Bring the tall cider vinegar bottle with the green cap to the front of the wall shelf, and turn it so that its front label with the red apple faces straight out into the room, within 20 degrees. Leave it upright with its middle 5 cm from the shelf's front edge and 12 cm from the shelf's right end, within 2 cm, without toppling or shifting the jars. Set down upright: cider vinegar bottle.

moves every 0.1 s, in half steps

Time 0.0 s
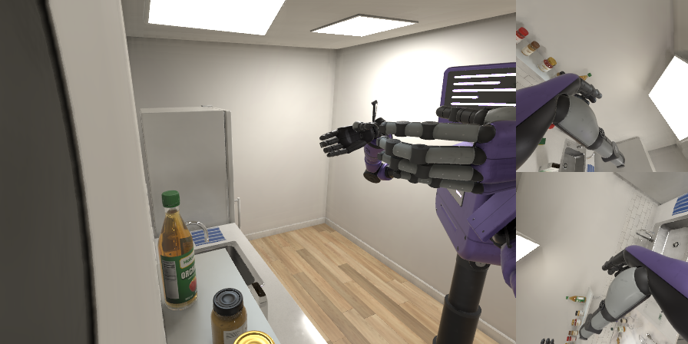C517 R598548554460488409413536534168t526481716i537682718m507683719r478684713l451681680e701631679 L585518394449491586586484549168t526518716i537318718m507317719r478316713l451319680e619622302

R504500499 L506500497t500499500i500501500m500501500r500501500l500501500
L499500496496502501500t500491501i500509501m500509500r500509500l500507504
L486504494489504505500t500488501i500514501m500512500r500512500l500508504
L473508489480506511500t500485501i500513500m500512500r500512500
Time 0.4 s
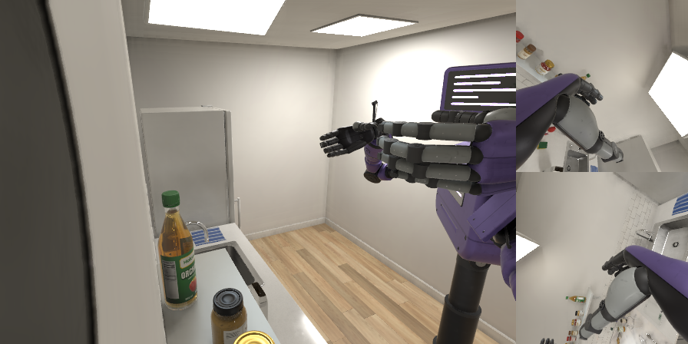C517 R599548555460488409413536534168t526481716i537682718m507683719r478684713l451681680e701631680 L582519394451495587587490548153t527508717i537330720m507327719r478326713l451328685e619625303

L465512486477508514500t500487500i500511500m500512500r500512500l501507504
L459516486473508515500t500487500i500512500m500512500r500512500l500509504
L458516488473508515500t500487500i500512500m500512500r500512500l500511504
L461514488473508515500t500487500i500512500m500512500r500512500l500509503
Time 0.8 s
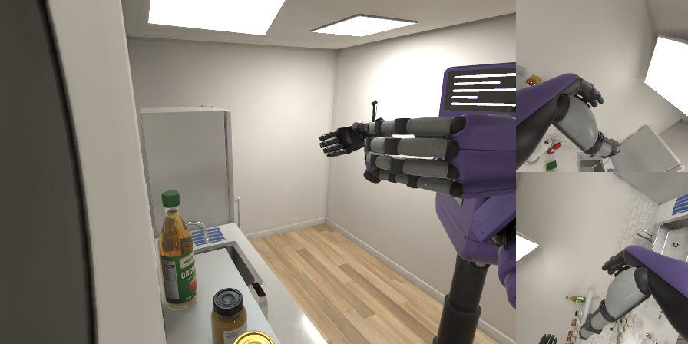C517 R598548554460488409413536534168t526481716i537682718m507683719r478684713l451681680e701631680 L573524392459511591591510540120t527491718i537346719m507342719r478342713l453343691e616633307

L461514488471506516500t500488500i500512500m500512500r500512500l500511502
L458516488471506516500t500490500i500512500m500512500r500512500l499508499
L458516488474506516500t500490500i500512500m500512500r500512500
L458516488474506516500t500492500i500505500m500511500r500510500
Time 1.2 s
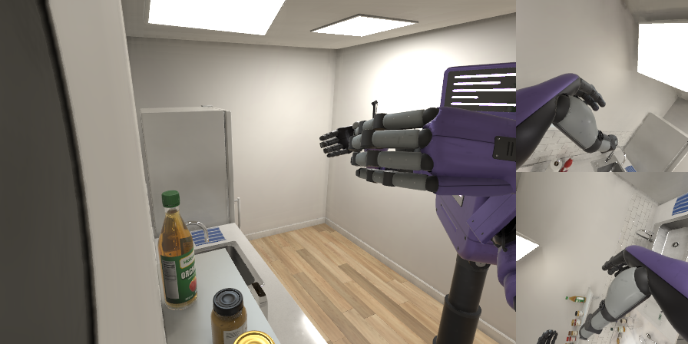C517 R598548554460488409413536534168t526481716i537682718m507683719r478684713l451681680e701631680 L564528389464528589591530527091t527477718i537361719m507358719r478358713l452355691e615637309

L459516489473504515500t500497500i500504500m500505500r500505500l499501499
L459516489473504515500t500498500m500503500r500503500l500504500
R506496497 L459516489474506516500i500503500
L458516490474506516500t500491499i500506499m500503499
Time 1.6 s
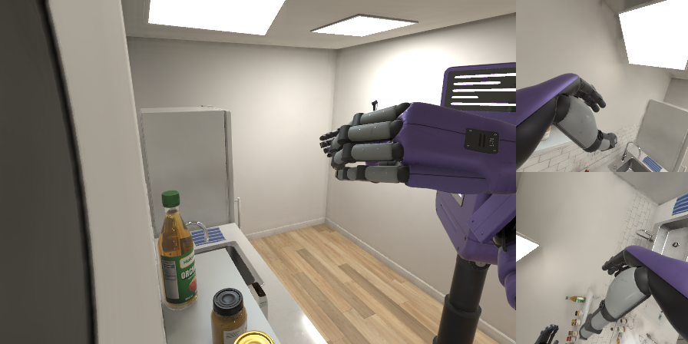C517 R599548554460488409413536534168t526481716i537682718m507683719r478684713l451681680e701631680 L555533387466542584589544514085t527474718i537363719m507362719r478362713l452358691e616637309

L458516490473506518500t500497500i500502500m500501500
L461516490471506516500t500501500i500498500
L462516492471504516500
L462516492473504518500
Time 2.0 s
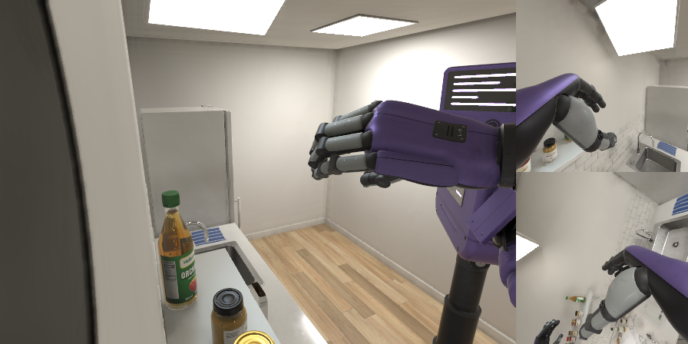C517 R598548554460488409413536534168t526481716i537682718m507683719r478684713l451681680e701631679 L544538385466560573582556492083t527473717i537363719m507363719r478362713l452358691e616633307

L462516492473506518500
L462518492473506518500
L459518492473506518500
L461518493473506518500
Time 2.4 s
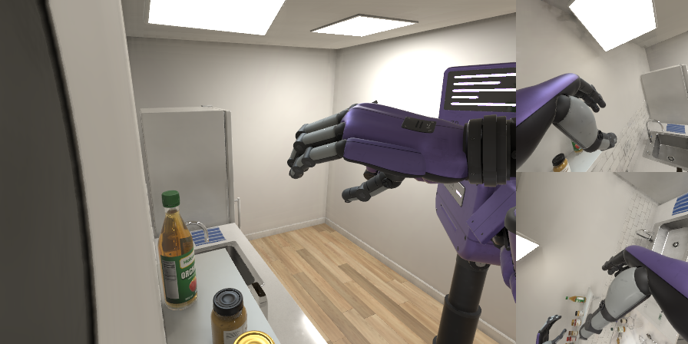C517 R598548554460488409413536534168t526481716i537682718m507683719r478684713l451681680e701631680 L535543383464570562575561475084t527473717i537363719m507363719r478362713l452358691e617627305

L463516493471506516500
L463516493471506516500
L463518493473506518500
L463520493473506518500
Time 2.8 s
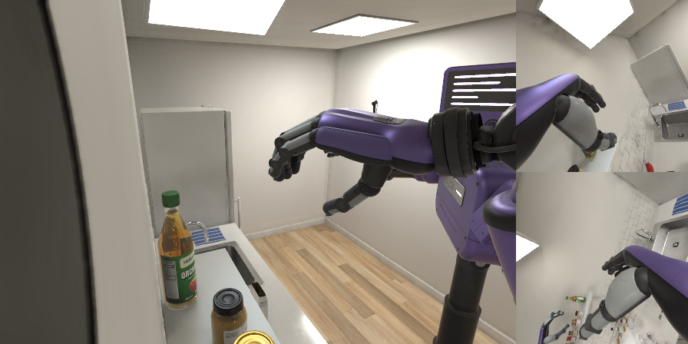C517 R599548554460488409413536534168t526481716i537682718m507683719r478684713l451681680e701631680 L525548381459579545564560452084t527473717i537363719m507363719r478362713l452358691e619619301

L462520492473506518500
L463520493473508518500
L466520493473508518500
L466518493471508519500
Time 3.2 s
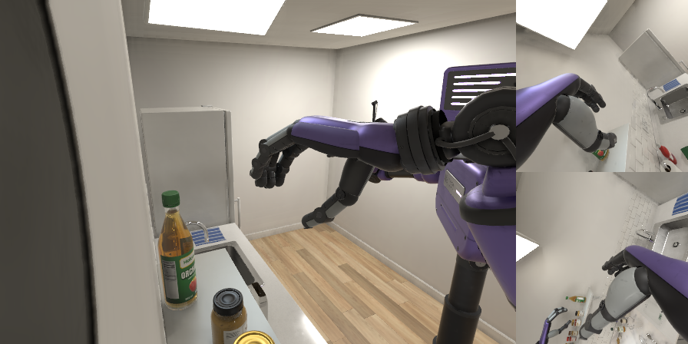C517 R598548554460488409413536534168t526481716i537682718m507683719r478684713l451681680e701631680 L515553379453583529552553433084t527473717i537363719m507363719r478362713l452358691e622611298

L466520493471508519500e523440481
L468522495473508520500e530438480
L468524495474508519500e529436481
L469524494473508518500
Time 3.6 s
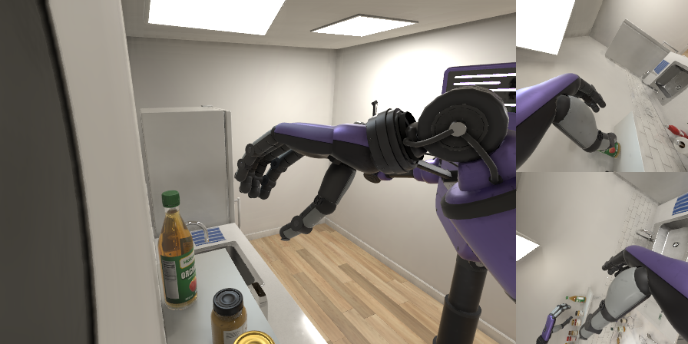C517 R599548554460488409413536534168t526481716i537682718m507683719r478684713l451681680e701631679 L506558377444582513541541418084t527473717i537363719m507363719r478362713l452358691e626601295

L468524492471508519500
L468526492471510519500
L468524492471510519500
L469524491471510519500
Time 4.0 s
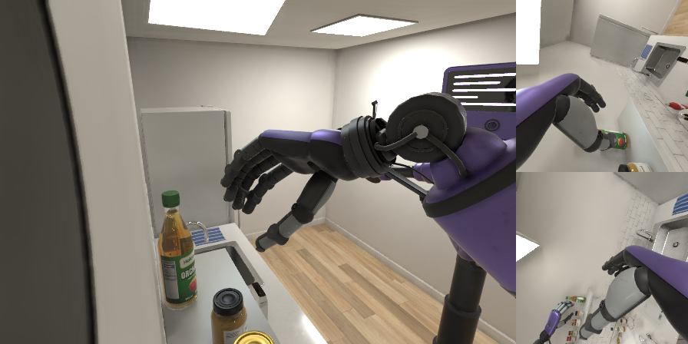C517 R598548554460488409413536534168t526481716i537682718m507683719r478684713l451681680e701631680 L496564374435576499530524408084t527473717i537363719m507363719r478362713l452358691e630592293

L471524489473510518500
L471526489473510518500
L472524491473510518500
L478522491476508515500
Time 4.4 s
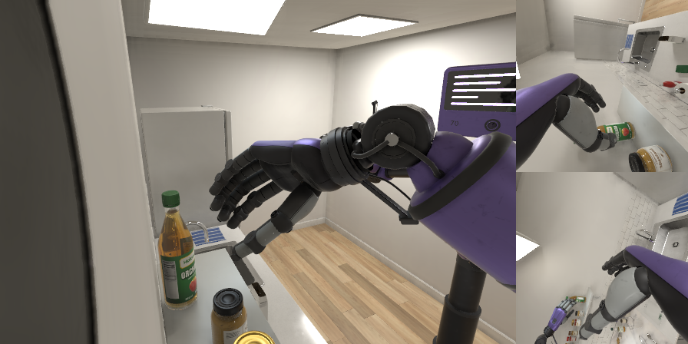C517 R598548554460488409413536534168t526481716i537682718m507683719r478684713l451681680e701631680 L487568372426566488521505402084t527473717i537363719m507363719r478362713l452358691e633582293

L485516493483506511500
L494510494491504508500
L504504493497502506500
hold
